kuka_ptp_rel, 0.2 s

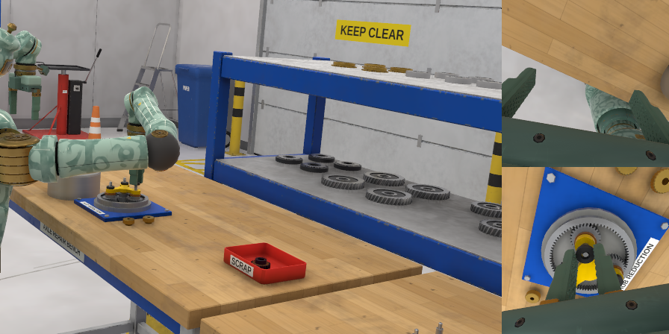R joints 113 41 -79 104 -128 130 86, 521 -186 92, 0 1 -100, -94 -35 0, 20. L joints 147 56 -107 94 164 -135 88, 510 337 198, 0 1 -100, 0 -100 -1, 110. Torso joints 177. Base. Camera -782 -1636 537, 76 62 -19, 64 -76 9

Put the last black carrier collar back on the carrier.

R: PTP_REL {A1 -1.38, A2 0.20, A3 -0.01, A4 0.54, A5 -0.43, A6 -1.13, A7 0.78}
R: GRIP(0.0)
